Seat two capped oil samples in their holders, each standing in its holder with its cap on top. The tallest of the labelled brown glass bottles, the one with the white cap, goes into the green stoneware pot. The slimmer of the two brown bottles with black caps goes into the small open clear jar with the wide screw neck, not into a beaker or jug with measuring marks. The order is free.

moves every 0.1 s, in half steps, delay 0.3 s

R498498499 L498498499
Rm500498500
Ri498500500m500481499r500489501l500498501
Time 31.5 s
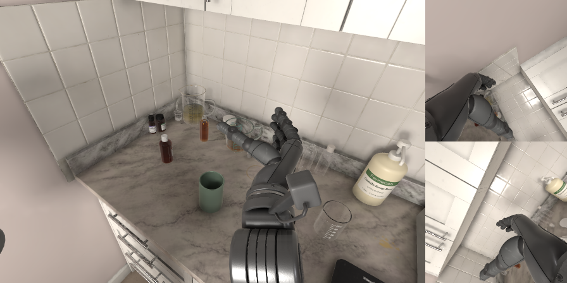C539 R520553331457483589590504544096t515488623i521606624m504606625r487607622l472604602e537636266 L388555345590493544544497410096t515512623i521394624m504394625r487393622l472396602e362635315

Ri496500500m500456485r500458494l502476507
Ri495500500m502444462r502436467l506446496 L496500500
Rm502457456r503448447l507438468
Ri498500500m502481468r502475456l504461454
Rl502488462
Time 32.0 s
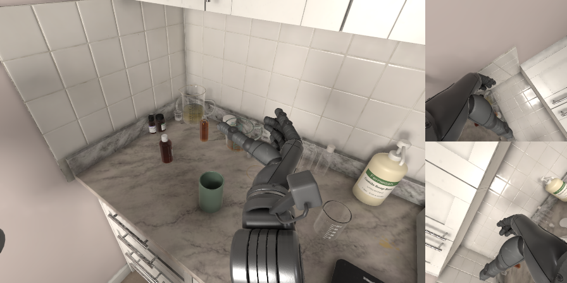C539 R521553331457483589590504544087t515488623i518605624m504574618r487579621l473591608e537636266 L388555345590493544544497410096t515512623i521394624m504394625r487393622l472396602e362635315

Rm500499494
Ri499499500m500500495r500501495l501500494
R492490507497500497500t500506501i499494501
R483478519494498495500t500511501i500489501
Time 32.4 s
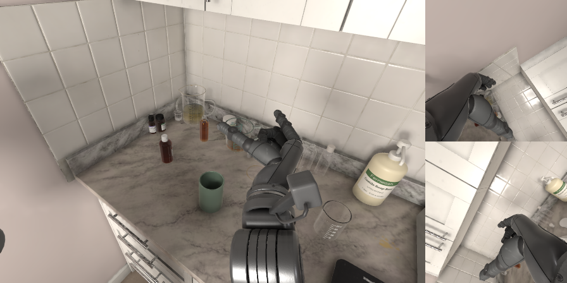C539 R521553331457483589590504544072t515488623i516605624m506544579r490539571l478539563e537636266 L388555345590493544544497410096t515512623i521394624m504394625r487393622l472396602e362635315

R470476537488498492500t500512501i500486501
R457484555483496488500t500513500i500487500
R450504572478496486500t500513500i500487500
R443524582475496482500t500513500i500488500
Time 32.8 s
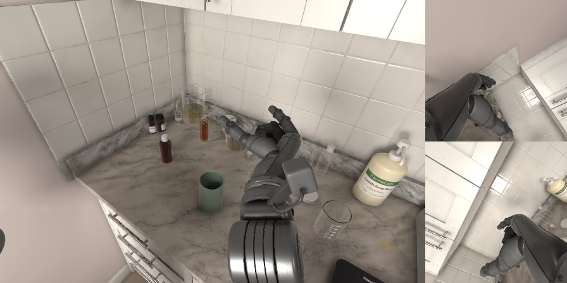C539 R519551334456486589589504545059t515496624i515596625m506544574r490540567l479539560e538633267 L388555345590493544544497410096t515512623i521394624m504394625r487393622l472396602e362635315

R442542586471496481500t500514500i500487500
R442552584471494481500t500511500i500495500
R446558581471494482500t500503500i500495500
R447562579472494483500t500501500 L498498499
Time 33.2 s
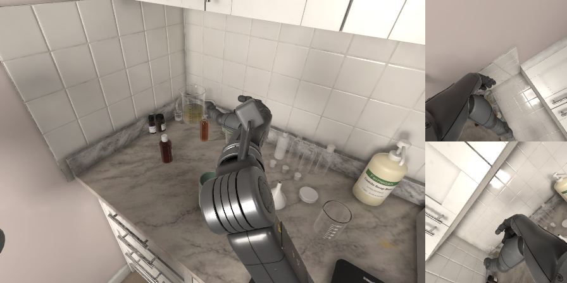C539 R509554348453505588588501547036t515511624i515580625m506544574r490540567l479539559e543619268 L388555345590493544544497410096t515512623i521394624m504394625r487393622l472396602e362635315

R447564577471496481500t500498500i499500500
R447566577471496481500t501510499i501490499m500500499r500500498l500500499
R446568576471494481500t500502500i500499500m501500500r500500499l500501500
R446568575471494481500t500507499i501492499
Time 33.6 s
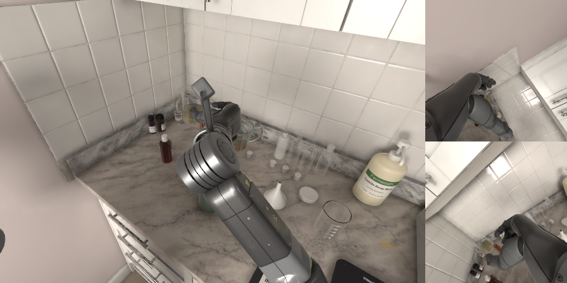C539 R498567365452528583586500550026t515517624i515574625m506544574r490540567l479539559e544606271 L388555345590493544544497410096t515512623i521394624m504394625r487393622l472396602e362635315

R446568575471494481500t499498500i499504500m500500501l500500501e473420556
R446568575472494483500e462424564
R444568576472494483500e453424571
R442564575473496481500e440426578
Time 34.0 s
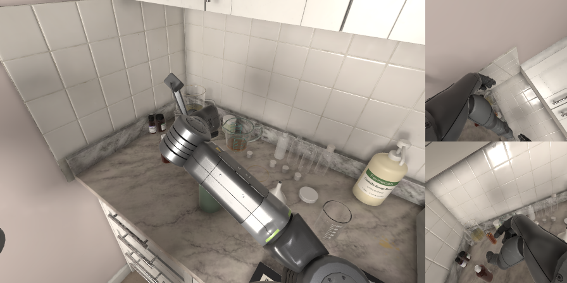C539 R488582380454550574584498554019t515523624i516569625m507543574r490540566l479540559e542589278 L388555345590493544544497410096t515512623i521394624m504394625r487393622l472396602e362635315

R436560574471496481500
R431558574471494481500
R434554563474494484500
R446556546478496486500
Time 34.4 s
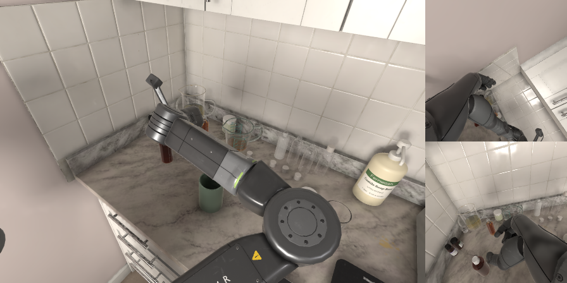C539 R478597395459568561582499557023t515521624i515573625m506543574r490540566l478539560e532573292 L388555345590493544544496410096t515512623i521394624m504394625r487393622l472396602e362635315

R463548527485498489500
R480538515
R491524505
hold
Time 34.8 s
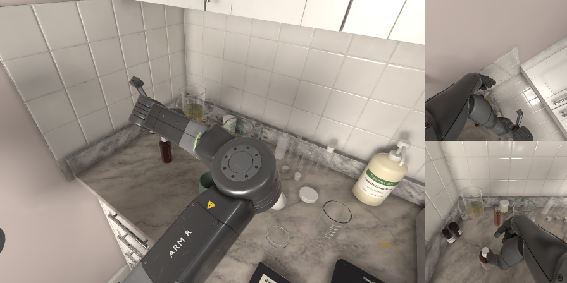C539 R466610406466582546580500560023t515521624i515573625m506543574r490540566l478539560e516564309 L388555345590493544544496410096t515512623i521394624m504394625r487393622l472396602e362635315

hold
hold
hold
hold
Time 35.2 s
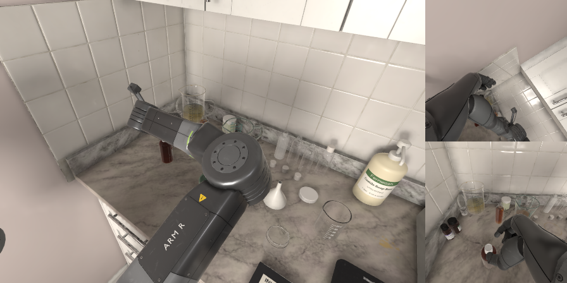C539 R465614408467583545580500560023t515521624i515573625m506543574r490540566l478539560e513565312 L388555345590493544544497410096t515512623i521394624m504394625r487393622l472396602e362635315

hold
R497494497
hold
hold
R497496497
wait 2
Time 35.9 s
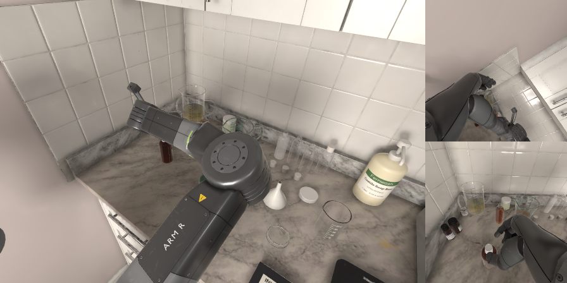C539 R465614407467583545580500560023t515521624i515573625m506543574r490540566l478539560e513565312 L388555345590493544544496410096t515512623i521394624m504394625r487393622l472396602e362635315

R497514503
R492532507
R491542509
R490538508t500502500i500498500
R492528507
R494518504t501509499i501492499m500500498r500500499l501500498
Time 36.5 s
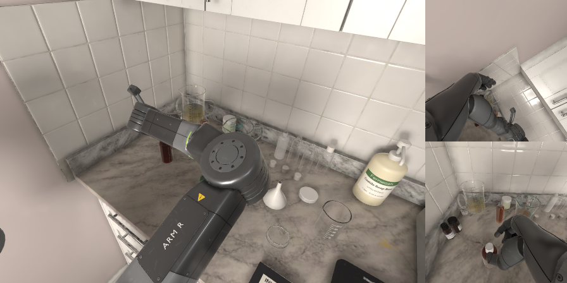C539 R464617408467583545580499560023t515521624i515573625m506543574r490540566l478539560e512565314 L388555345590493544544497410096t515512623i521394624m504394625r487393622l472396602e362635315

Rt500502500i500497500m500501500r500500501l501500500
R497500497t501506499i501494499m500500499r500500499l500500499
Rt499497501i499502501m500500501r500500501l500500501
Rt499502501i499498501
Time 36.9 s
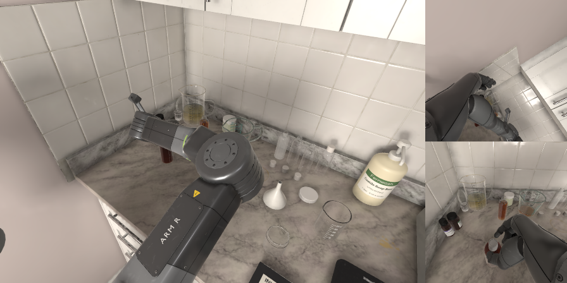C539 R463623410467583545580500560019t515524624i515571625m506543574r490540566l479539559e510567316 L388555345590493544544496410096t515512623i521394624m504394625r487393622l472396602e362635315

Ri499498501
Rt500505500i500495500
Rt500506500i501493500
Rt500505500i501494500
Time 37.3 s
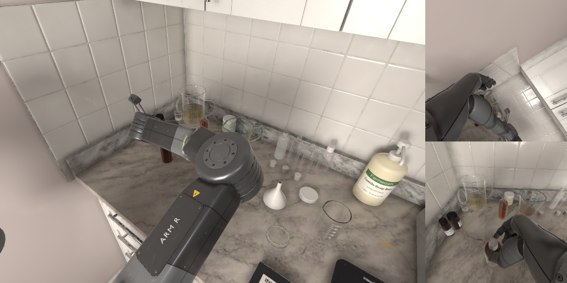C539 R463624410467583545580500560015t515526624i515568626m506543574r490540566l479539560e510568316 L388555345590493544544497410096t515512623i521394624m504394625r487393622l472396602e362635315

Rt500502499i500496499
Rt501510497i501489496m500500498r500500498l500500498
Rt502518494i503482493m500500497r500500497l501500497
Rt503522492i504479492
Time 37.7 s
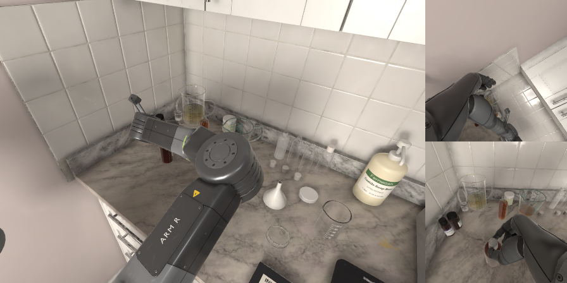C539 R463624410467583545580500560009t515530625i515565626m506543574r490540566l479539560e510568316 L388555345590493544544496410096t515512623i521394624m504394625r487393622l472396602e362635315

Rt501515495i502487496m500500497r500500497l501501497
Rt501509498i501492498m500500497r500500497
Rm500500497l500500498
Rm500500497r500500497l500500498
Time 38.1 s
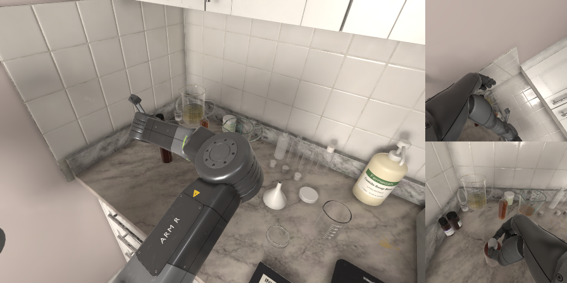C539 R463624410467583545580500560007t515531624i516563625m506544571r490540563l479539557e510568316 L388555345590493544544496410096t515512623i521394624m504394625r487393622l472396602e362635315

Rm500500497l500500498
hold
R499494497m500500497r500501497l500501498
R499482497
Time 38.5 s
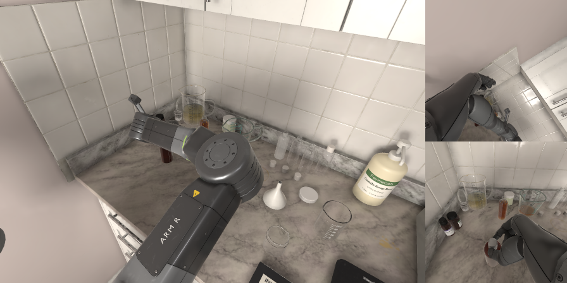C539 R463624410467583545580500560008t515530624i516563625m507544568r490540560l479540554e510568316 L388555345590493544544496410096t515512623i521394624m504394625r487393622l472396602e362635315

R499466497
R500442496t502511497i501490497m500501498r500501499l500501499
R505420489500498500500e511484481
R519406471500496500500t502512496i501489496r500501499
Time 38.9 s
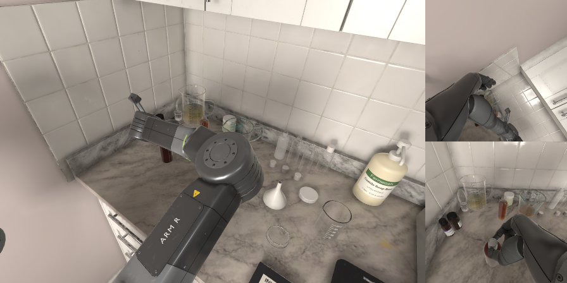C539 R463622410467583545580500560008t515530624i516563625m507544565r490541557l478541552e510567316 L388555345590493544544496410096t515512623i521394624m504394625r487393622l472396602e362635315

R537406453500496500500t502514496i502487496r499501499
R552418434500494500500t502516495i503485495
R562432421500494500500t502518494i503483494r500501499
R569448415500494500500t502519493i503481493
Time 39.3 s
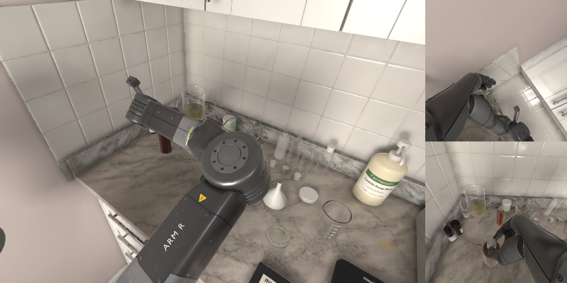C539 R465608407466583544579500561007t515531624i515563625m507545563r490542556l478542551e513564312 L388555345590493544544496410096t515512623i521394624m504394625r487393622l472396602e362635315

R571458411500494500500r500501500
R572468410500492500500t503520493i504479493
R573470408498492499500
R574476409498494499500
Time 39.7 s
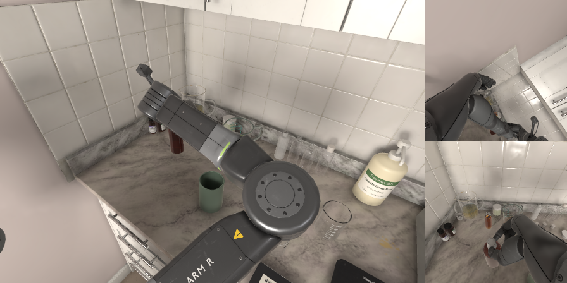C539 R478595392464583543577500564006t515532624i515563625m507545563r490543556l478542551e526565297 L388555345590493544544497410096t515512623i521394624m504394625r487393622l472396602e362635315

R572480410498494499500
R567488416
R558496425500496500500
R542506446
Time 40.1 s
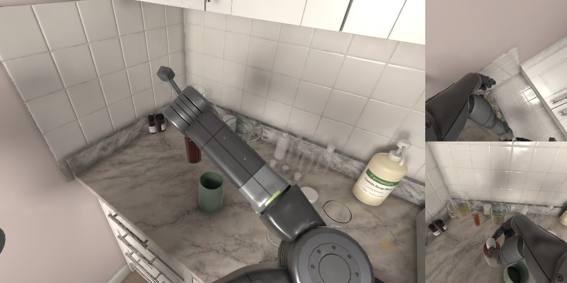C539 R493590374462583542574500567006t515532624i518562626m507545563r490543556l478542551e538578282 L388555345590493544544497410096t515512623i521394624m504394625r487393622l472396602e362635315

R527512464
R513508482
Rt505520493i501479492
hold
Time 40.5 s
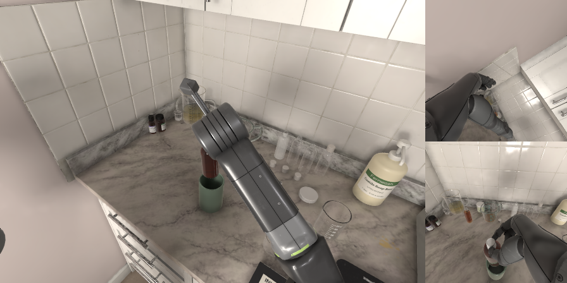C539 R504590361461582541572500569006t515532624i518562626m507545563r490543556l478542551e544597274 L388555345590493544544497410096t515512623i521394624m504394625r487393622l472396602e362635315

hold
hold
hold
R498498499
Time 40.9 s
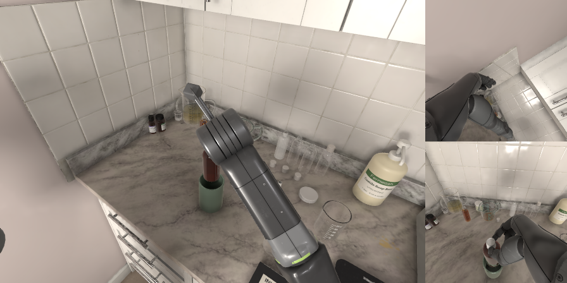C539 R505591359461583541572500569006t516532624i517562626m507545563r490543556l478542551e544600273 L388555345590493544544497410096t515512623i521394624m504394625r487393622l472396602e362635315

hold
hold
hold
hold
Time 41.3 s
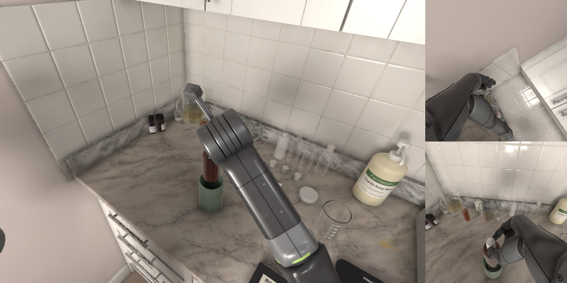C539 R505592360461583541572500569006t516532624i517562626m507545563r490543556l478542551e544600273 L388555345590493544544497410096t515512623i521394624m504394625r487393622l472396602e362635315

R502506495503500499500
R505518489506500501500
R504532491506500501500
R502544495506500501500e499558482
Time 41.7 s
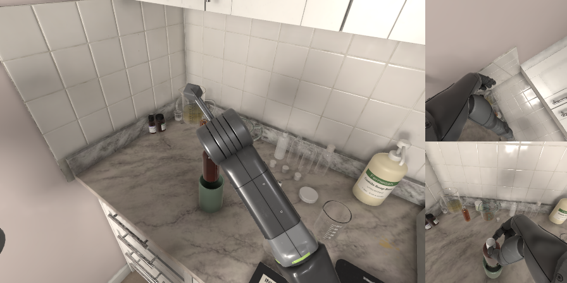C539 R505592360461583541572500569006t516532624i517562626m507545563r490543556l478542551e544600273 L388555345590493544544497410096t515512623i521394624m504394625r487393622l472396602e362635315

R499558497e496556479
R497566497e495558476
R496566498e493556477
R498568499t504520493e491556476
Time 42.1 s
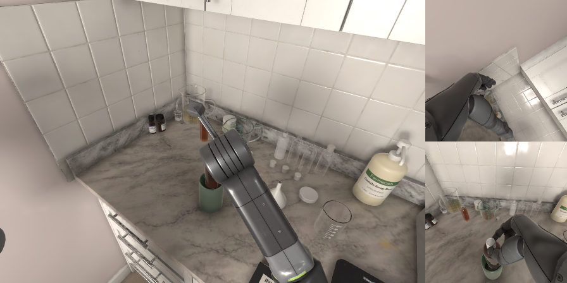C539 R506599358461581544572497569006t516532624i517562626m507545563r490543556l478542551e544609271 L388555345590493544544497410096t515512623i521394624m504394625r487393622l472396602e362635315

R498558499e491546476
R497552497
R496538498
R498526499
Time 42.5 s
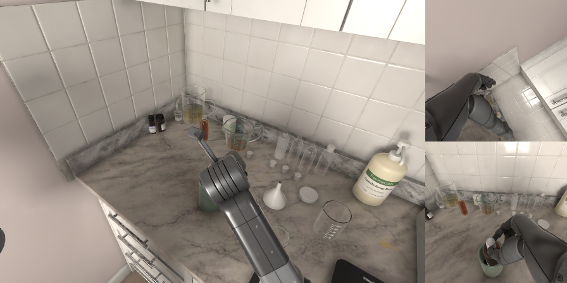C539 R506613359461581544572497569007t517532624i517562626m507545563r490543556l478542551e543620267 L388555345590493544544497410096t515512623i521394624m504394625r487393622l472396602e362635315

R498514499
R498508499
hold
hold
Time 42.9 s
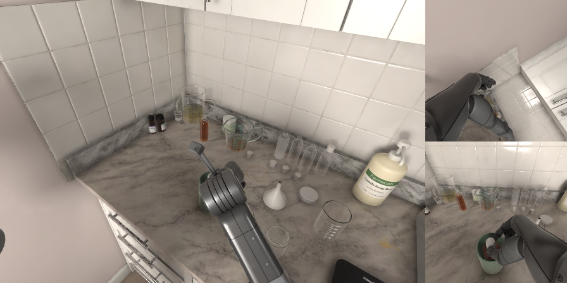C539 R506621358461581544572497569007t518532624i517562626m507545563r490543556l478542551e541626263 L388555345590493544544497410096t515512623i521394624m504394625r487393622l472396602e362635315

hold
R498500499t502516495i501485494
Rt500505499i500495499
Rt500499500i500501500
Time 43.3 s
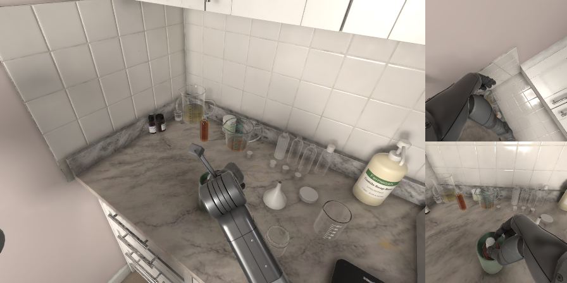C539 R506622358461581544572497569007t518532624i517562626m507545563r490543556l478542551e541627263 L388555345590493544544497410096t515512623i521394624m504394625r487393622l472396602e362635315

Rt500499500
Rt500499500i501502500
Rt500498500i500502500
Rt499495500i500506500m500500502r500499501l500499501
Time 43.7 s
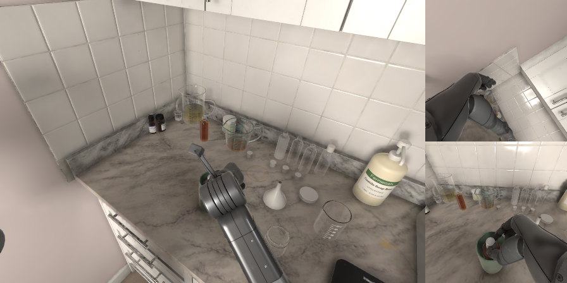C539 R506622358461581544572497569009t519530625i517563626m507545563r490543556l478542551e541627263 L388555345590493544544497410096t515512623i521394624m504394625r487393622l472396602e362635315

Rt498491500i499508500m500499506r500500503l500500503
Rt496491500i498506500r500499504l501498505
Rt497496500m500500506r500497504l501499503
Rt498500500m500500506r500498506l501497504
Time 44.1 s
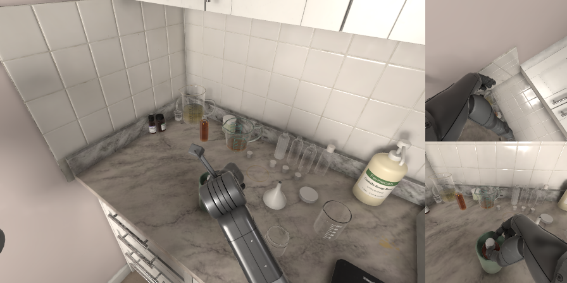C539 R506622358461581544572497569015t518526625i517567626m507545564r490542557l478541552e541627263 L388555345590493544544497410096t515512623i521394624m504394625r487393622l472396602e362635315

hold
R499496497t498501500r500500504
R502480495l500500501
R509464491502498501500l500501501
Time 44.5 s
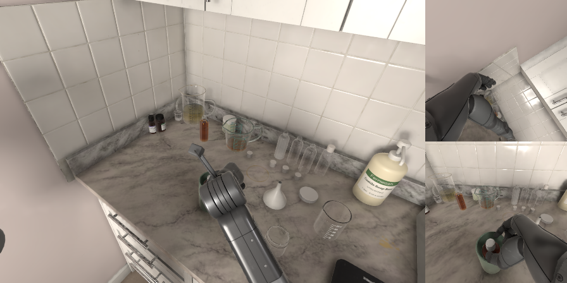C539 R506622358461581544572497569021t516521625i515572626m507544572r490540563l479539557e541627263 L388555345590493544544497410096t515512623i521394624m504394625r487393622l472396602e362635315

R516450494503490503500r500500501
R523448502504480506500l500501501
R532462521507472508500t501500500
R536478541511466509500m500500501
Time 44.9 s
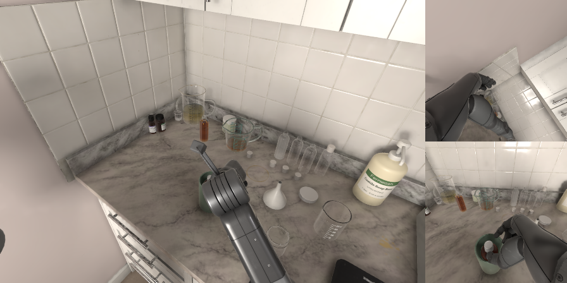C539 R508618357460580544572497570021t514522625i515572626m507544573r490540565l478539559e541627263 L388555345590493544544497410096t515512623i521394624m504394625r487393622l472396602e362635315

R536496556514462508500
R531504562517462506500
R524512564521466503500e503488512
R517514565524466500500
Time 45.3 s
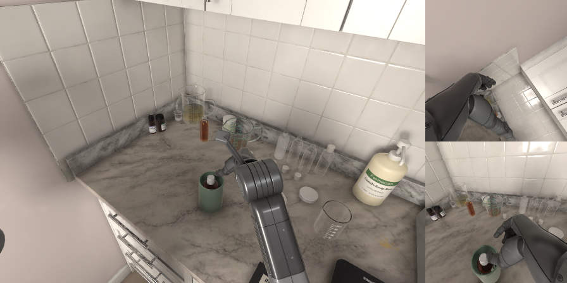C539 R514611362447576539556497583021t515522625i515572626m507544574r490540566l478539559e541627265 L388555345590493544544497410096t515512623i521394624m504394625r487393622l472396602e362635315

R507516567526468496500
R494516566529470493500
R476514562529474489500
R461512557530476487500
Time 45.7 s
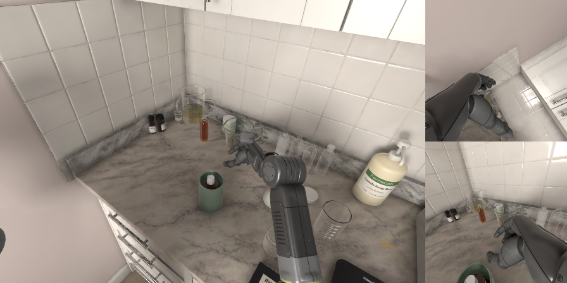C539 R518614375437570534534486593021t515522625i515572626m507544574r490540566l478539559e541625268 L388555345590493544544497410096t515512623i521394624m504394625r487393622l472396602e362635315

R446508552530478483500
R437506548529480480500
R428502548529482476500
R419498553526484472500
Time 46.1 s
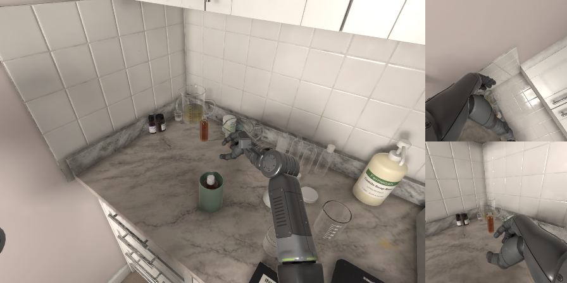C539 R513617387435568535515466593021t515522625i515572626m507544574r490540566l478539559e542620274 L388555345590493544544497410096t515512623i521394624m504394625r487393622l472396602e362635315

R408494562519488467500
R401490567512494464500
R400486571500500465500
R400482575489506466500
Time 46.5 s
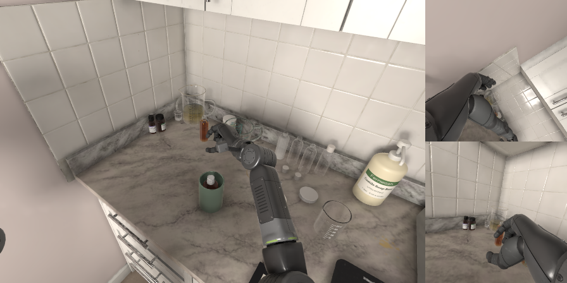C539 R500618398443572540496449586021t515522625i515572626m507544574r490540566l478539559e539621284 L388555345590493544544497410096t515512623i521394624m504394625r487393622l472396602e362635315

R405480580479512473500
R407480583472516479500
R409482584470520489500
R412482583470522498500
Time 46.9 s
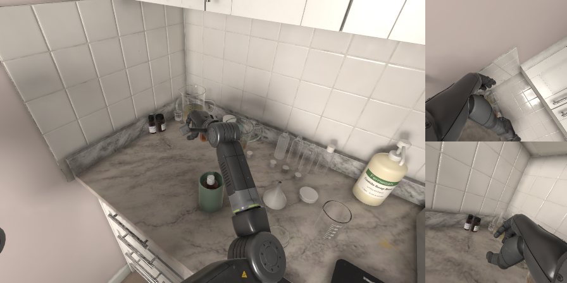C539 R482616413461584538485453587021t515522625i515572626m507544574r490540566l478539559e527623304 L388555345590493544544496410096t515512623i521394624m504394625r487393622l472396602e362635315

R414488584475524506500
R416492583481526513500
R419502582491528520500
R421510578503526523500
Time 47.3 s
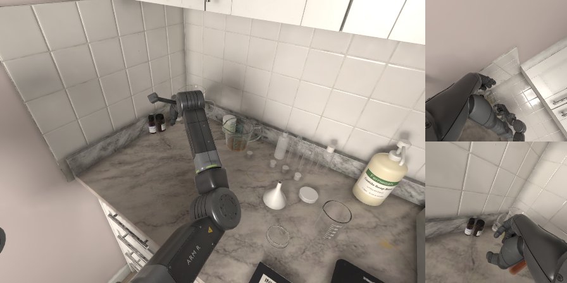C539 R466614430469592524494473596021t515522625i515572626m507544574r490540566l478539559e506614327 L388555345590493544544496410096t515512623i521394624m504394625r487393622l472396602e362635315

R432522564512522521500
R445530550514518517500
R461532533510512511500
R475528517506506505500
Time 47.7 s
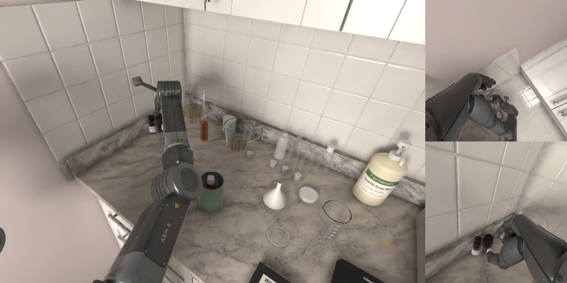C539 R450615446460588525513479597021t515522625i515572626m507544574r490540566l478539559e483605337 L388555345590493544544496410096t515512623i521394624m504394625r487393622l472396602e362635315

R489516506
R496506500
hold
hold
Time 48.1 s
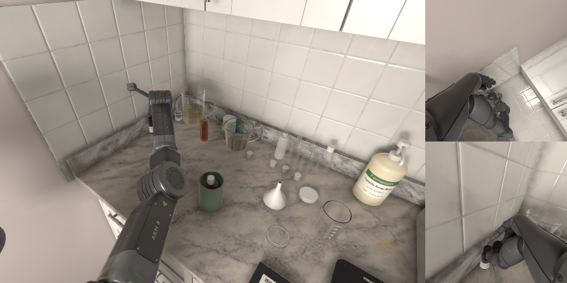C539 R443621453456584533521474594021t515522625i515572626m507544574r490540566l478539559e474607339 L388555345590493544544496410096t515512623i521394624m504394625r487393622l472396602e362634315

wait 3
R498496495
hold
R498496495
hold
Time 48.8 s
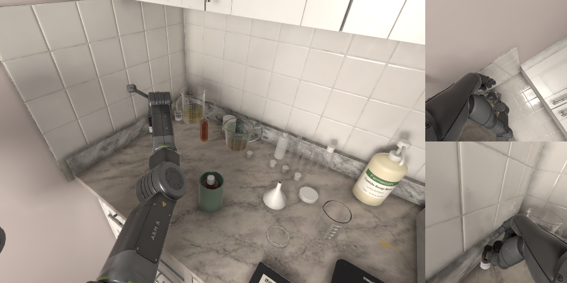C539 R443622453457584533521474594021t515522625i515572626m507544574r490540566l478539559e473607339 L388555345590493544544496410096t515512623i521394624m504394625r487393622l472396602e362635315

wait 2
R496514500
R491532505
R489544506
R487538505t500501500i500498500
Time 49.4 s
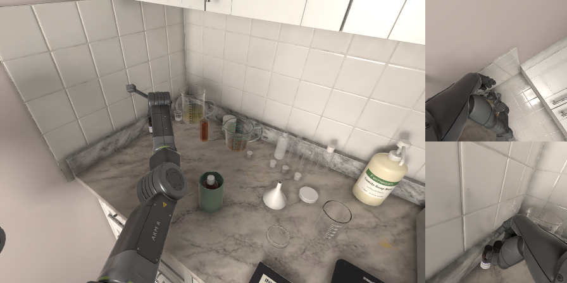C539 R443622453457584533521474594021t515522625i515572626m507544574r490540566l478539559e474607339 L388555345590493544544496410096t515512623i521394624m504394625r487393622l472396602e362635315

R490528502t500502500
R491516500
R496506498
hold
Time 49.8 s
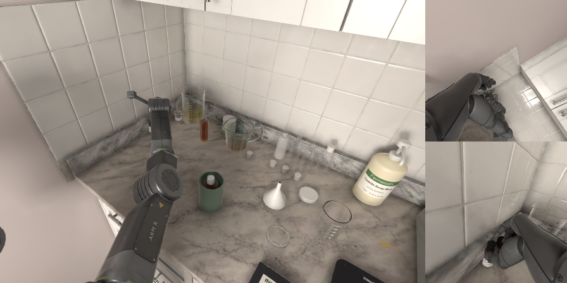C539 R441629455457584533521474594021t515522625i515572626m507544574r490540566l478539559e471609339 L388555345590493544544496410096t515512623i521394624m504394625r487393622l472396602e362635315

hold
Rt500503500i500496500
Rt500505500i500494500
Ri500493500
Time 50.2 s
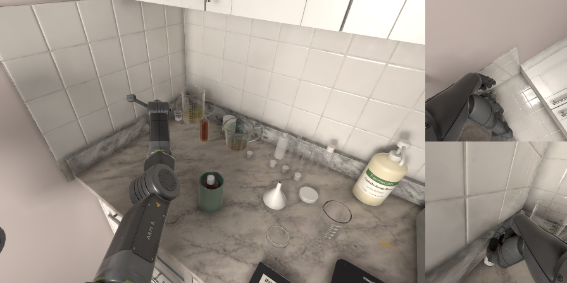C539 R440632455456584533521474594018t515524625i515570626m507544574r490540566l478539559e469609339 L388555345590493544544497410096t515512623i521394624m504394625r487393622l472396602e362634315

Rt499505500i500493500
Rt500500499i500497499
Rt500505499i501494498m499500499r500500499
Rt501510497i502490496m500500497r500500497l501500498
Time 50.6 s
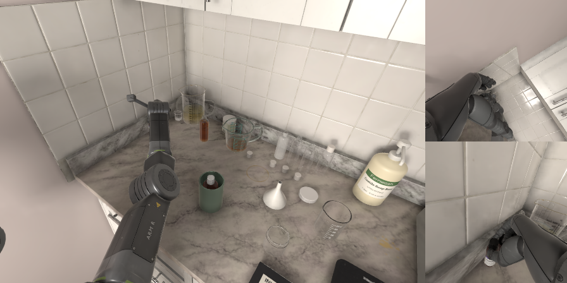C539 R440632455457584533521474594012t516528625i515565626m507544574r490540566l478539559e469609339 L388555345590493544544496410096t515512623i521394624m504394625r487393622l472396602e362635315

Rt501514496i502488496
Rm500500497r500500497l501501497
Rm500500497r500500497
Rt501512497m500500497r500500497l501500498
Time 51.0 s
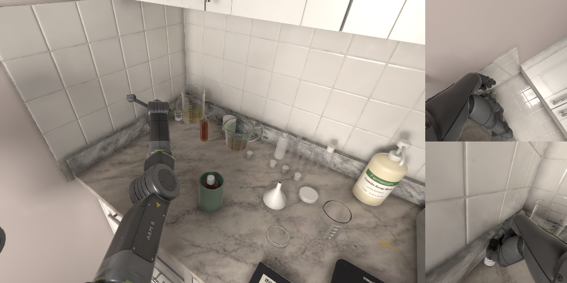C539 R440632455457584533521474594010t515528624i516562625m506544573r490540564l479539558e469609339 L388555345590493544544496410096t515512623i521394624m504394625r487393622l472396602e362635315

Rm500500497r500500497l500500498
hold
Rm500500497r500501497l500500498
R498490495
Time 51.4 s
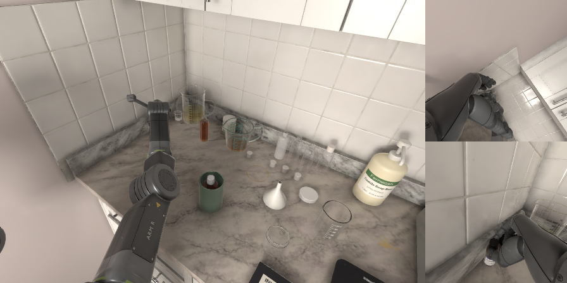C539 R440632455457584533521474594010t516528624i516562625m507544569r490540561l479540556e469609339 L388555345590493544544496410096t515512623i521394624m504394625r487393622l472396602e362635315

R495478491m500500497r500501498l500501498
R494456484500502500500
R492436479i501489497m500500497r500501498l500501498
R493414471500504500500
